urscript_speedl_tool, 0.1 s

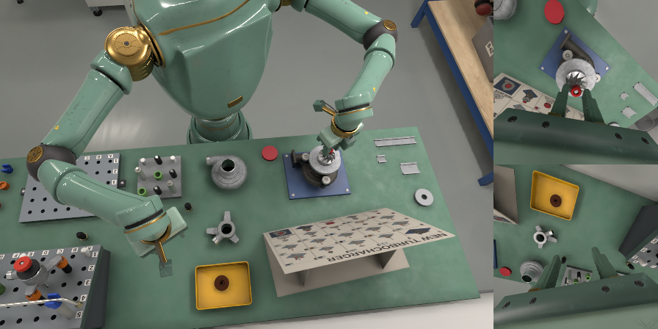R -177 758 148, 0 100 0, -82 0 -58, 58. L 256 821 430, 0 100 0, 86 0 51, 26. Base. Camera 1014, 1 91 42, 100 -1 0

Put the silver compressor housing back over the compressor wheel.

speedl(in_tool([0.000, 0.000, 0.000, 0.00, 0.00, 0.00]), a=5) # right
rq_move(121) # right
speedl(in_tool([0.001, 0.000, 0.000, 0.01, -0.05, -1.91]), a=5) # left
rq_move(195) # left
set_base([0.000, 0.000, 0.00])
